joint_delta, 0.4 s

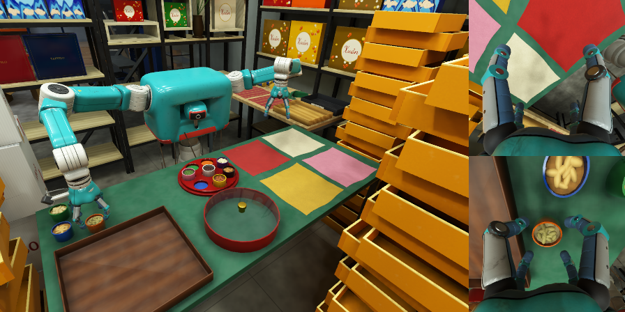R joints 90 91 -101 81 -71 73 47, 458 -569 60, 0 0 -100, -72 69 0, 73, tips 0 -43 123, 43 0 123, 0 43 123, -43 0 123. L joints 90 80 -57 119 -68 101 -27, 381 290 209, 0 0 -100, 0 -100 0, 126, tips 0 73 123, 73 0 123, 0 -73 123, -73 0 123. Torso joints 322. Base. Camera 1176 -560 648, -68 52 -52, 59 81 4

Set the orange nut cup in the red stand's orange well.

R475490496500499470501501t500500500i500500500m500500500r500500500 B500500500
